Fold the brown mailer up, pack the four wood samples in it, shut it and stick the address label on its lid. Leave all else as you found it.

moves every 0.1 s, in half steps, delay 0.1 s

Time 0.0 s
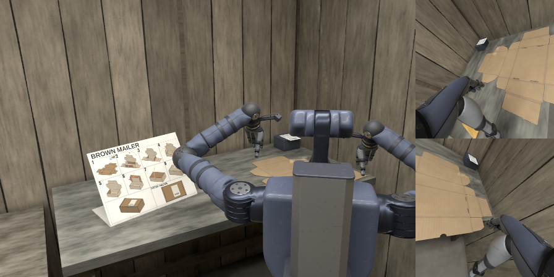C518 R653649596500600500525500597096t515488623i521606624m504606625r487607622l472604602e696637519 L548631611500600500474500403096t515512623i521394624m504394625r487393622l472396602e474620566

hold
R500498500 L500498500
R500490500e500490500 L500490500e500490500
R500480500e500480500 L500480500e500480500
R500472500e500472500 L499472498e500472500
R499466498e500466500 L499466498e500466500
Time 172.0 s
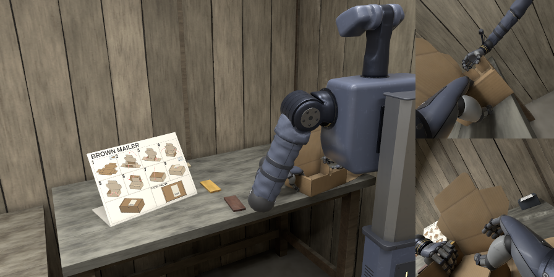C518 R637662646407523473466464587049t515515624i521578625m504579625r488579622l473581609e696644564 L595678617531593519419536455014t518464624i521434624m504437624r487438622l472426609e539643525

Rt499498500l504497500 L494532501500498491500t499493498i500502500r500501500l500501500
L495526503495498498500t500500501i500501500m500501500r500501500l500501500
L497520504493498503500t500502500i500499500m500499500r500499500l500499500
L497512504492498506500t500503500i500498500m500497500r500497500l500497500
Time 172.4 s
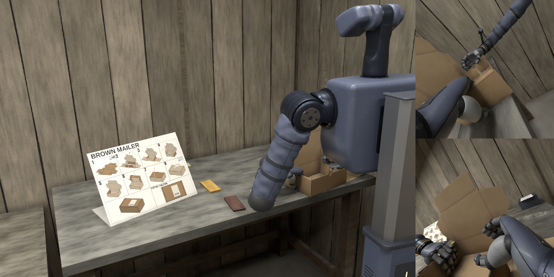C518 R637662646407523473466465587050t515514624i521578625m504579625r488579622l474580609e697644564 L595679618528595517418533454015t518465625i521433625m504437625r487437622l473426609e539643526

Rt498500500 L499504503491498509500t500504500i500496500m500495500r500495500l500496500
Rr496492498 L500498504490498511500t500504500i500496500m500496500l500496500
Rl503499500 L502494504489500514500t499508500i500496500m500496500r500495500l500497500
Rt498501500r495493498 L504492505487500519500t498508500i500499501m500496500r500495499l500500501
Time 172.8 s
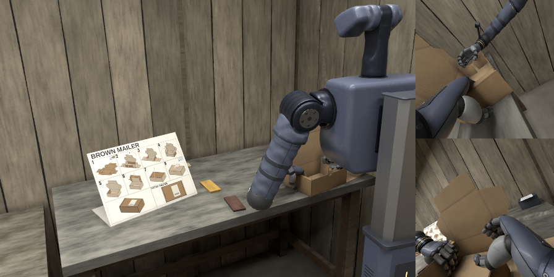C518 R637662646407523473466465587050t515514624i521578625m504579625r488578622l474580609e697644563 L594678617519598511416522451024t518469624i521429624m504431625r487432622l473421609e539642530

L507492506487500524500i500501501m500497500r500497499l500503500
L508492507487500524500i500503500m500498500r501500500l500506500
Rt498501500r495493499l503500499 L505494506491500518500t499501500i500503500m500501500r500501500l500505500
Rl502500499 L501498506494500507500t499501500m500502500
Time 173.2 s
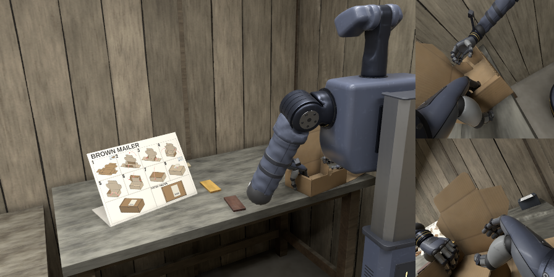C518 R637662646407523473466465587049t515515624i521578625m504579625r488579621l474580609e697644563 L595676618502600501413503450033t516476624i521428625m504427625r488428621l473425609e540641537

hold
hold
Rr495493499l503499500 L499502503500500500500i499503499m500501500
hold
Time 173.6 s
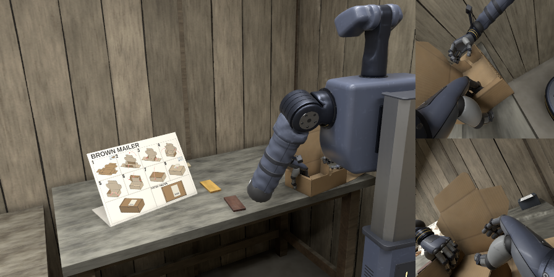C518 R637662646407523473466464587048t514515624i521578625m504579625r488579621l474580608e697644563 L595676618501600500413500450033t515477624i521429626m504429625r487429621l473427609e541641538

hold
Rl502498501 Li500502500
Rr494493499 L499504503499502503500t500495500i501500500m500504500r500504500l500505500
Rl502500501 L502506504496508506500i500499500
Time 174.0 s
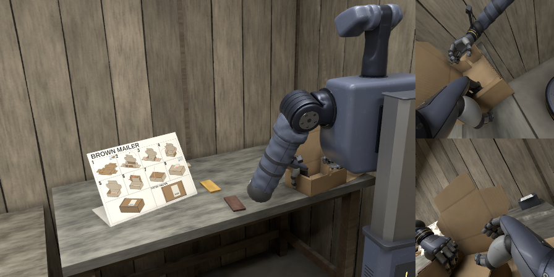C518 R637662646407523473466464587048t514515624i521578625m504579625r488579621l474580609e697644563 L595676618500600500413500450031t515476624i521430625m504430625r487430621l473428609e541641538

L506506504494512507500m500501500r500504500l500505500
L505506502494512507500t500496500m500498500r500504500l500505500
L503506501496508506500t500496500r500504500l500505500
Rt500500501l502501500 L499504503499504503500t500496500r500504500l500505500
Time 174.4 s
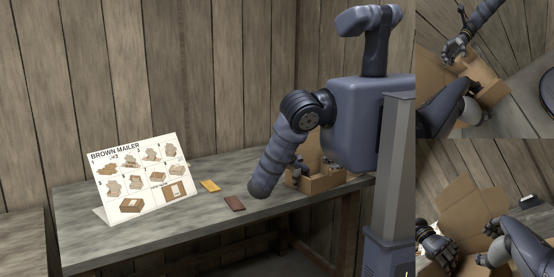C518 R637662646407523473466464587048t514516624i521578625m504579625r487579622l473580610e697644563 L596677617494600497410494458025t515470624i521429625m504430625r487435621l472435609e541639542

R494520496t500500501 Lt500496500r500499500l500505500
R488514493t501500500l501501499 L496504502t499496500l500505500
R486506493t500493499i500506500m500506500r494499500l500505500 L496502502t499496500l500505500
R491496495t500492499r495500499 Lt500496500l500505500
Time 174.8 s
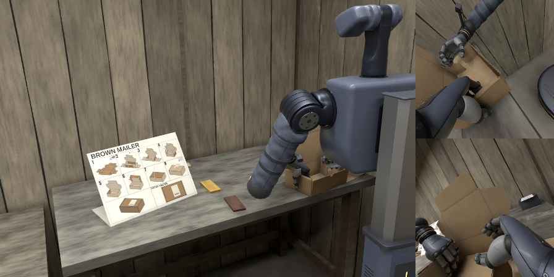C518 R636661645407523473466465587051t514514625i521580625m504580625r485581622l471581610e696644562 L595677617494600497409493458022t515466625i521428625m504430625r487434621l472441609e541639542

R495486498m500504500r495499499l501505500 Lt500495498i500503500m500502500l500491500
R497478499t501499500r497498499l500507499 Lt502483493i500509498m500505499r501502500
R497476495501496493500t501494500i500507500m500507500r499506500l498511498 Lt503472487i500515496m500508498r501503499
R498476486509492482500t501486500i500515500m500516500r503514501l500512496 Lt503475487i500516495m500507497r500504499
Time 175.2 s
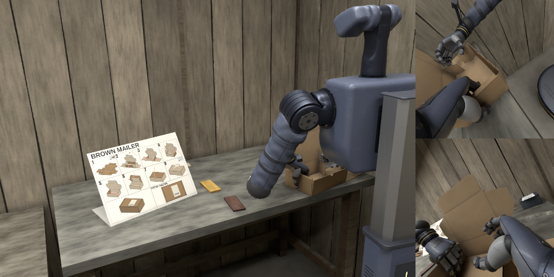C518 R635657644408525471464467587064t515507624i521586625m504586625r481583621l469590609e699644561 L595677618494600497409493458006t516454621i521433624m504435624r488436621l472433609e541639542

R498478477514488474500t501482499i500517500m500519500r504520501l502514494 Lt502483492i500516495m500506498r500503499l500502500
R497480475515488471500t500486499m500514500r503514500l500510495 Lt502485493
R498480477516488473500t500493499i500506499m500507500r504509499l502509495 Li499517495r500502500
R496478478516488473500i500503499r503505499 Lt502483492m500506498l500502500
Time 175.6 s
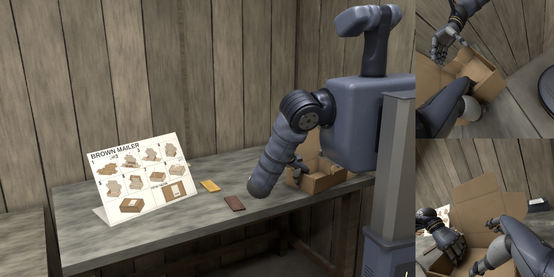C518 R635653639418547468449467579096t515488623i521604625m504605625r486603622l471601604e707641560 L595677618494600497409494458004t516454621i521434624m504436624r488438620l472435609e541639542

R495478476515488471500
R495480476516486473500 Lr500502500
R495480476516486473500r500501500
R494482474516488473500
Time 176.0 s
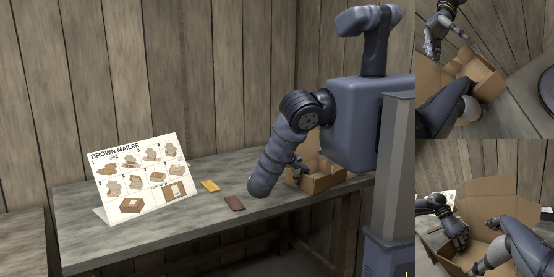C518 R634649634434568468435470570096t515488623i521606624m504606626r488606621l473603603e715637563 L595677618494600497409494458004t516454621i521434624m504437624r488439621l472436609e541639542

R491484471516488473500
R487488468515488471500
R481492465513488472500
R475498461514486474500
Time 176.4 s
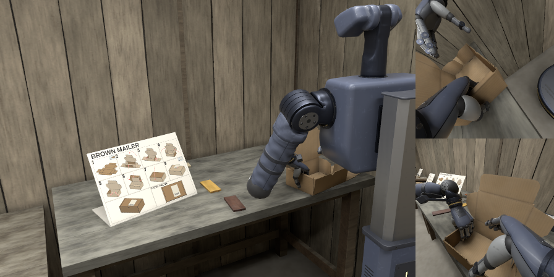C518 R632647627454584471423478560096t515488623i521606624m504606626r488607621l473603603e720633566 L595677618494600497409494458004t516454621i521434624m504437624r487439621l472436609e541639542

R474500459516486473500
R473502457515488471500
R472502458516488473500
R471504456516488473500 Lt502483493i500516495m501506498
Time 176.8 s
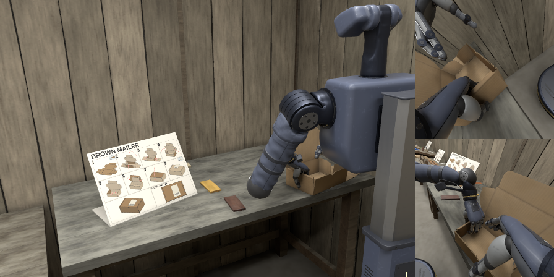C518 R627648618476595479414489550096t515488623i521606624m504606626r488607621l473603603e719632570 L595677618494600497409494458004t516454621i521434624m504437624r487439621l472436609e541639542

R473504455516488473500
R471504456516488473500 Li499517494m501507497r500503499l500501500
R471504456515486471500 Lt501482492r501504498l500502500
R473504455515486471500
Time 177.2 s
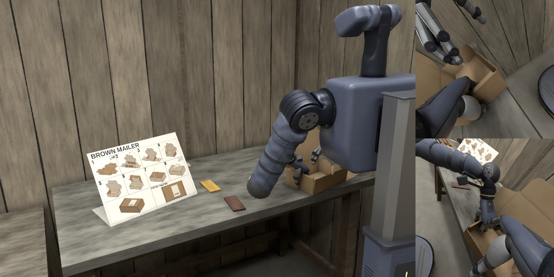C518 R622649608499599490409503541096t515488623i521606624m504606626r488607621l473603603e712633576 L595677618494600497409493458004t516455622i520435625m504437624r488440621l472437609e541639542

R479502465512490479500
R491500485505496491500
hold
hold
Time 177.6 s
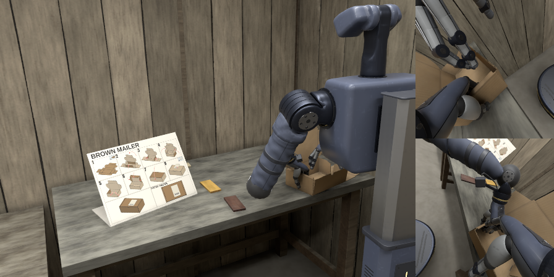C518 R619649604509600495408510537096t515488623i521606624m504606626r488607621l473603603e707634579 L595677618494600497409493458004t516455622i520435625m504437624r488440620l473438609e541639542

hold
hold
R498502501 L499498498
L500498496
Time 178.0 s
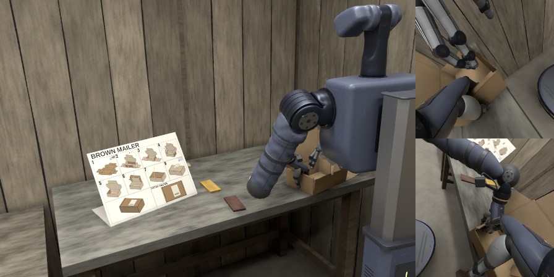C518 R619650604509600495408510537096t515488623i521606624m504606626r488607621l473603603e707634579 L595677618494600497409493458004t516455622i520435625m504437624r488440620l473438609e541639542

L500498496
hold
Lt502483492i500517494m500508496l500499500
hold
Rt501500500i500501500
Rt523515503i501509496m500505499r500501500
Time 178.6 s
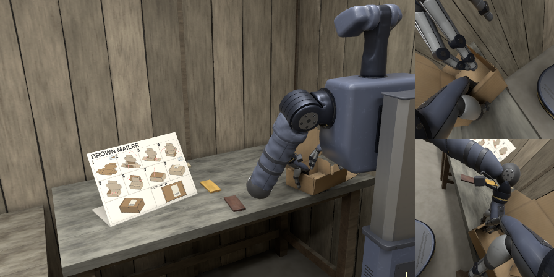C518 R619650604509600495408510537096t515488623i521606624m504606626r488607621l473603603e707634579 L595677617494600497409493458004t516455622i521435625m504437624r488440620l473437609e540639542

Rt552544494i503520490m500518496r499510497l498504498
Rt557573475i505535476m500535486r497519492l495507496
Rt527587457i505531475m500533484r496524487l491513490
Rt489573458i503516485m500522486r496525482l490518482 Lt501484493l500501500
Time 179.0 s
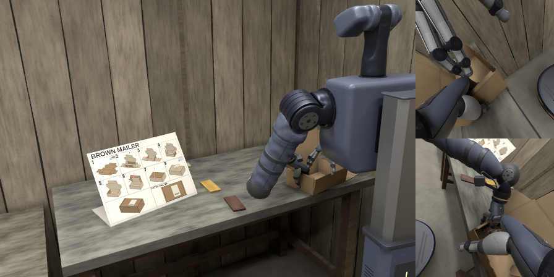C518 R619650604509600495408510537072t577545609i525634608m505630619r486622616l469608600e707634579 L595677617494600497410493458004t516455622i521435625m504437624r488440620l473437609e540639542

Rt476543475i501505494m500516489l493513487
Rt487514492i500500499m500507494r499505496l497504495
Rt495500503i501494506m500493505r500495505l499502498
Rt494491512i502487512m501444520r502462520l501486511
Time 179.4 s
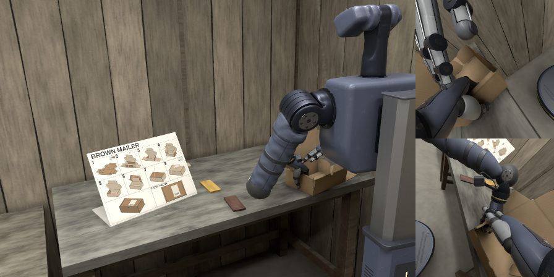C518 R619649604508600496408509537029t560601576i527642598m503649607r483641602l461621588e707634579 L595677617495600497409494458004t516455622i521435625m504438624r488441620l473438609e540640541

Rt486485516i502475519m502400495r506413505l508446516
Rt477481513i502479514m503405456r507406460l516420488
Rt480488506i500482511m500453440r505442440l514437457
Rt489492503i500490505r502486457l511476454
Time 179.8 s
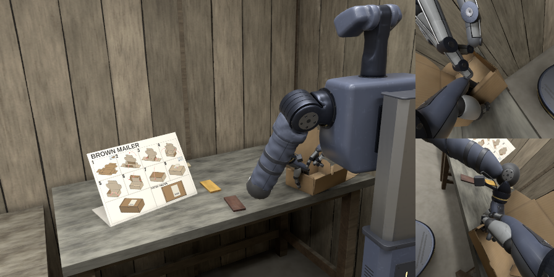C518 R619650604508600495408510537000t539584594i529617617m505542587r489540589l471546591e707634579 L595677617494600497409494458004t516455622i521435625m504438624r488441620l473438609e540639542

Rt496498500l503498476
Rt500497501m500500496r500501494
R501504502t500498500r500501496l500500498
R502516508500496500500
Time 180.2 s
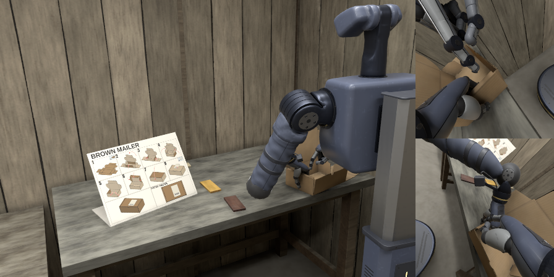C518 R619650604508600495408510537000t533579595i529609621m506540564r490537560l478537555e707634579 L595677617494600497409493458004t516455622i521435625m504438624r488441620l473438609e540639542

R504528514500494500500 Lt501483492i500517494r500504498
R506532513500492500500
R505530511500492500500
R502522508
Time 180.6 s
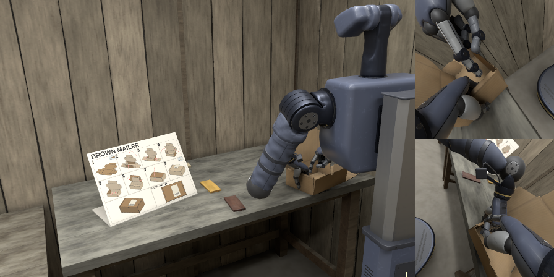C518 R620656607509599495406510532000t533578595i529609621m506540563r490538559l478537555e709633578 L595677617494600497409493458004t516455622i522435625m504438623r488441620l473438609e541639542

R501516502
R500516500
R500514500
R502510499i499500500
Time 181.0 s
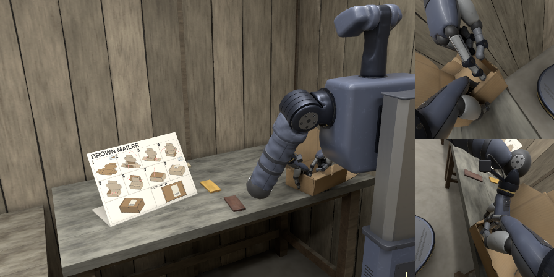C518 R620659607508600496406509531000t533578595i530610621m506540563r490538559l478537555e710634577 L595677617494600497410493458004t516456622i522435625m504438623r488441620l473438609e541640542

hold
Ri498499501
hold
hold
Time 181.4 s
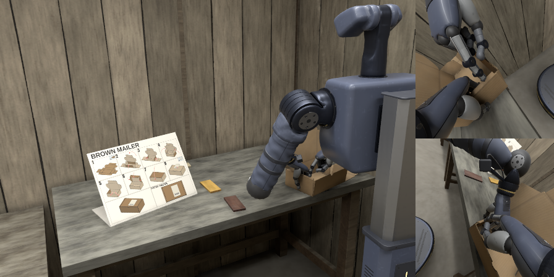C518 R620659607507600496405508531000t533578595i529611621m506540563r490538559l478537555e710634576 L595677617494600497410493458004t516456623i522436625m504438623r488442620l473438609e540640542

R502510499 L502498499
R502514499i498499500 L502500499
R502516499 L502500499
R503520501 L502502499
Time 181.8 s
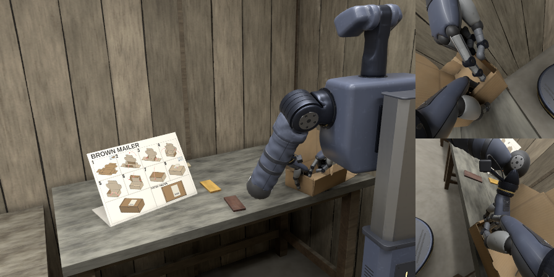C518 R620660607506600496405507531000t533578595i529611621m506540563r490538559l478537555e711634575 L595678617494600497410493458004t516456623i522436625m504438623r488442620l473438609e541640541

R503522501i499497501 L502506499
R503524501
R503528501 L502506499t502481491r500502499
R504528503i498496502
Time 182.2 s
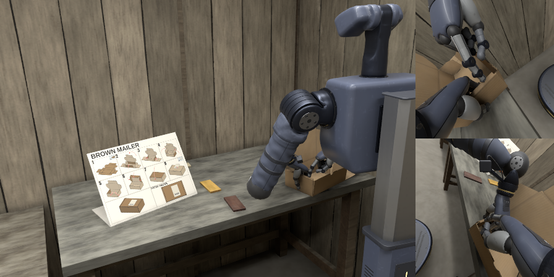C518 R620661607504600497405504531000t533578595i530613620m506540563r490538559l478537555e712634574 L595678617494600498410494458004t516457623i522437624m504439623r488442619l473438609e541640541

Ri497496502
R504526505
Ri496494503
Ri495493503
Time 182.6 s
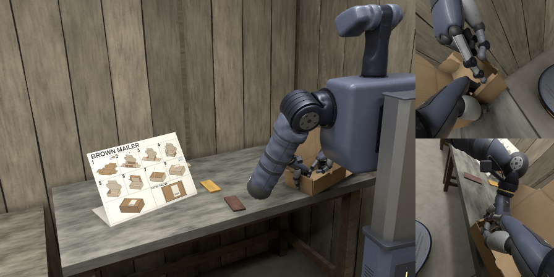C518 R620661607503600497405503531000t533578595i531614619m506540563r490538559l478537555e712634574 L595678617494600498410494458004t516457623i521437624m504440623r488443619l473438609e541640541

Ri495492504
Ri494491504
Ri494490504
Ri494489504
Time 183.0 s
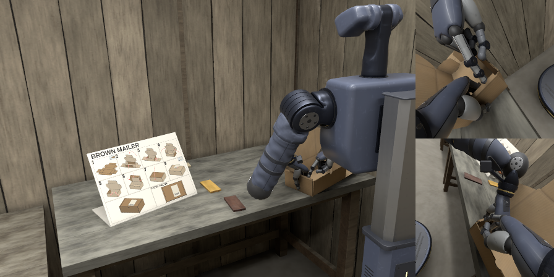C518 R620661607502600497405503531000t533578595i530613620m506540563r490538559l478537555e712634574 L595678617494600498410494458004t516457623i521437624m504440623r488443619l473438609e541640541

R504524505i494489504
R504518505 L500504500499502498500
R504510505 L500502500500502496500
R504504503 L500502500500500496500
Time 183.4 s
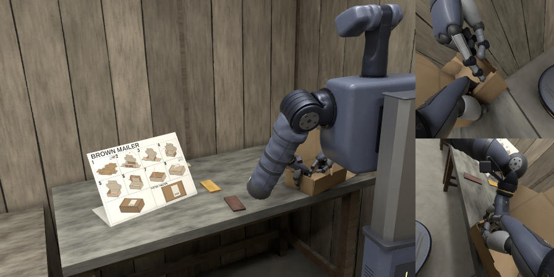C518 R620660607503600497405504531000t533578595i528611621m506540563r490538559l478537555e712634575 L595678617496600498409495458004t516457623i522437624m504439623r488442619l473438609e540640541

R504502503498502490500i497491503 L500500500500500496500
R507506501503502501500 L499498498501500497500
R509508500505502511500i498492502 L502498499503500496500
R508510498507502514500i499493502 L502498499i499517494
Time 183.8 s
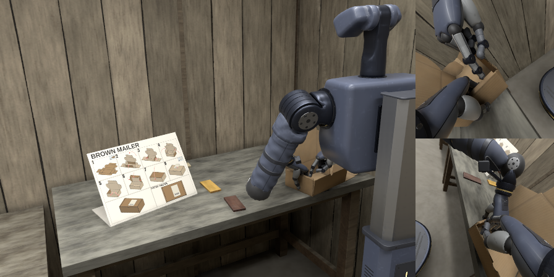C518 R621661608500600498405500532000t533578595i525604623m506540563r490538559l478537555e715633572 L595678617498600499409498458004t516456622i522436625m504439623r488442619l473438609e540640540

R505508497507502514500i502501499
R502502499504500509500i503507498 L497500499
R500500500i503507498
hold
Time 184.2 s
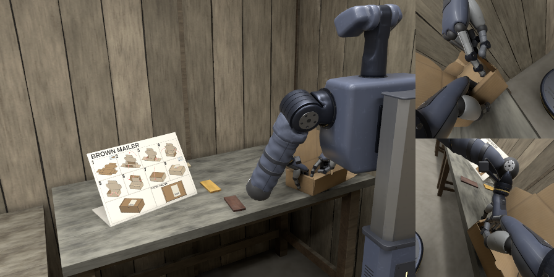C518 R621661607492600502405492532000t533578595i528608622m506540563r490538559l478537555e718633568 L595677617499600499409499458004t516456622i522436625m504439623r488442619l473438609e540640539

Ri501502499
R499498498i501502499
R499494498
R496490497 L500502500
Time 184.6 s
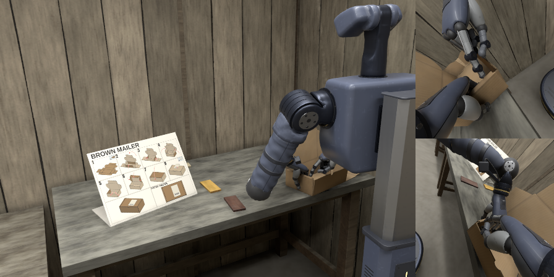C518 R621661607493600502405492532000t533578595i529610621m506540563r490538559l478537555e718633569 L595677617499600499409498458004t516456622i522436625m504439623r488442619l473438609e540640539

R493494499 L500504500
R490502498 L500504500
R495510498 L500504500t501481492i498517493
R500512500
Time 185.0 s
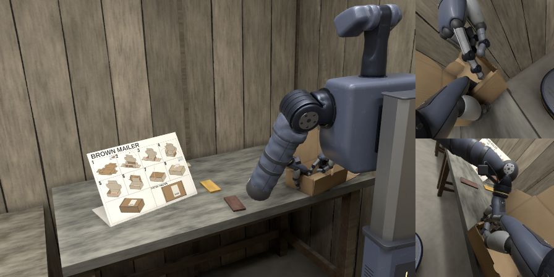C518 R619661607493600502405493532000t533578595i529610621m506540563r490538559l478537555e717633569 L595678617499600499409499458004t516456622i521437625m504439623r488442619l473438609e540640539

R500508500
R500504500
Ri500499500
hold
R501502502 L500506500
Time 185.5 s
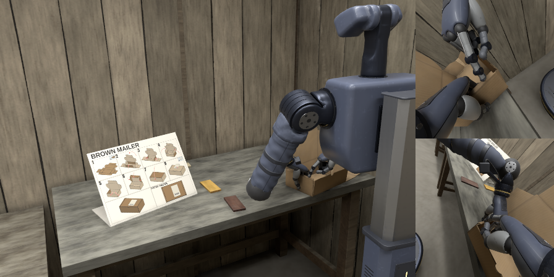C518 R620662607492600502405492532000t533578595i529610621m506540563r490538559l478537555e717634568 L595678617499600500409499458003t515456623i520437624m504439623r488442619l473438609e540640539

R501504502499500498500
R503506501497500495500
R504508500497500495500i499499501 L500508500
R504512500497500495500i499498501
R504514500497500493500i499496502 L500510500
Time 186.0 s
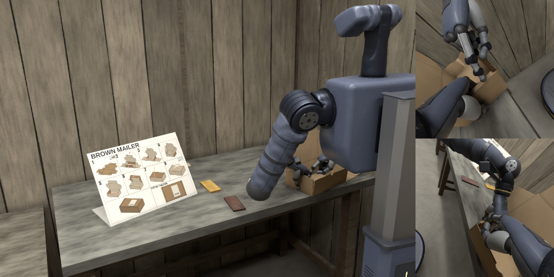C518 R620662607494600501405494532000t533578595i530613620m506540563r490538559l478537555e717633569 L595678617499600500409499458003t515456623i520437624m504439623r488442619l473438609e540640539

R505516502496500491500
R505518502498502490500i498494503
R507520501497502488500i498493503
R507522501496500486500i497492504
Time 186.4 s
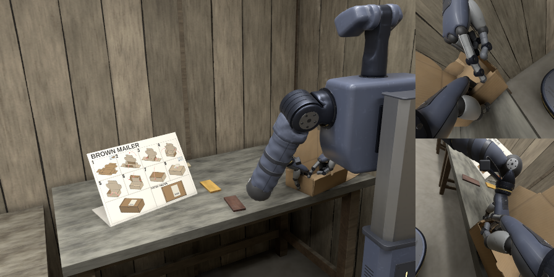C518 R620663606496600500405497532000t533578595i530616619m506540563r490538559l478537555e716633570 L595678617499600500409499458003t515456623i520437624m504439623r488442619l473438609e540640539

R508524503496500486500i497491504
hold
Ri496488505
Ri496485506
Ri495483507
Ri495481507
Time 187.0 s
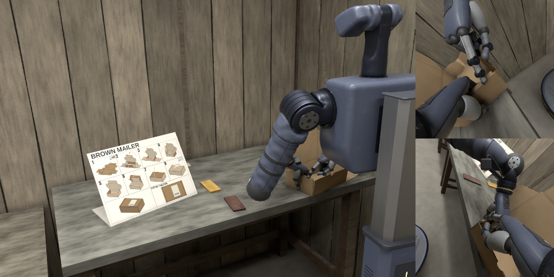C518 R620663606497600499405498531000t533578595i531618618m506540563r490538559l478537555e716633570 L595678617499600500409499458003t515456623i520437624m504439623r488442619l473438609e540640539

Ri495480508
Ri494479508
Ri494478508
R508512503i494480507
R504486505498502492500i494479507
R502466504502500499500i495478507
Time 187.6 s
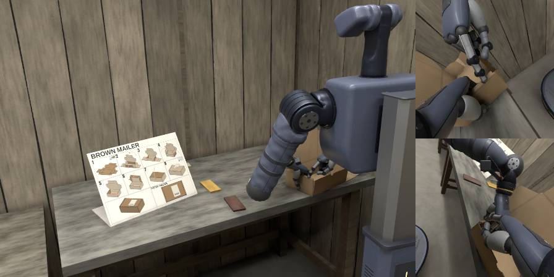C518 R620661606498600499405498531000t533578595i528610622m506540563r490538559l478537555e715633571 L596678617499600500409499458003t516456623i520436624m504439623r488442619l473438609e540640539

R500468500505498511500i497481504
R497478495508498523500i502503499e523498469
R497484493510498526500i504514496e531496457
R497488495509498524500
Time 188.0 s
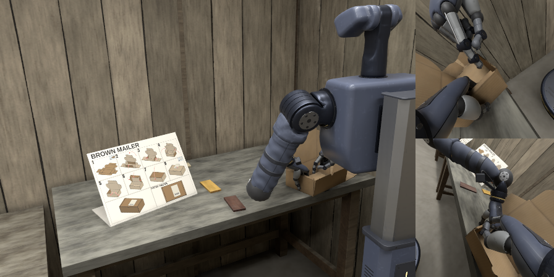C518 R619655605483598505406483529000t533578595i527601624m506540563r490538559l478537555e720632566 L596678617499600500409499458003t516456623i520437624m504439623r488442619l473438609e540640539

R497494499505498515500i502508497
hold
Ri500502500
hold
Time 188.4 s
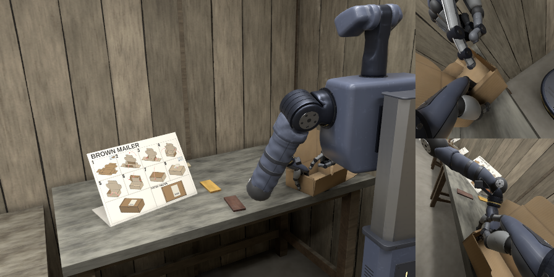C518 R619654605476597507407475528000t533578595i529610621m506540563r490538559l478537555e723631564 L596678617499600500409499458003t516456623i520437624m504439623r488442619l473438609e540640539

Ri500501500
Rt507504499i500508496m500498509r500499502 Li501518493m500505499
Rt516511495i499515492m499509541r499499525l501498508
Rt520517489i498526482m499556561r496531558l496510537
Rt515520482i498524480m498605533r493589547l484552547
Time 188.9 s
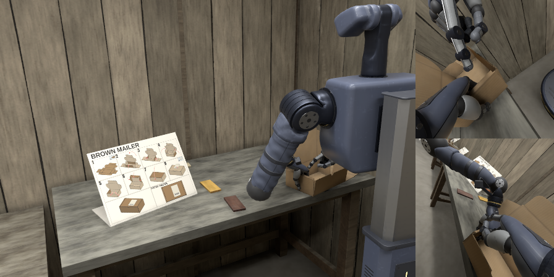C518 R619655605476597507407476528000t545585593i528622615m506541594r490534576l479535561e723631564 L596678617499600500409499458003t516456623i522437624m504439623r488442619l473438609e540640539

Rt505517482m498600494r493605508l479582521
Rt500510489i500507493m502556476l487567495
Rt500504494i500501500m501511492r500518490l495528488
Rt503497503i499477516m501485511l499507495
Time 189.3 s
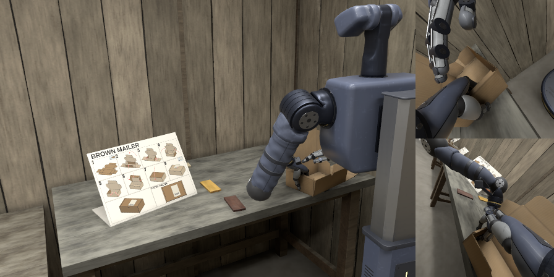C518 R619655605476597507407476528027t555604574i527643597m504650606r483640602l460614593e723631564 L596678617499600500409499458003t516456623i522437624m504439623r488442619l473438609e540640539

Rt504485514i496425517m500435520r502465518l501491506
Rt495474522i494405479m501401486r505417503l509452512
Rt480468522i495432447m501417445r506407459l518424485
Rt480476514i498475456m501461444r504443441l516439455
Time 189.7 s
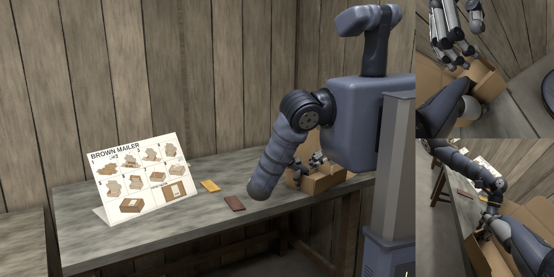C518 R619655605477597507407476528000t554585592i522550598m505558612r487572617l464581605e723631564 L596678617499600500409499458003t516456623i522437624m504439623r488442619l473438609e540640539

Rt486488506r502485458
Rt494496500i500500495l504498479
Rt498497500i500501496m500501495r500501494l501500494
R497502499498504496500l500501496
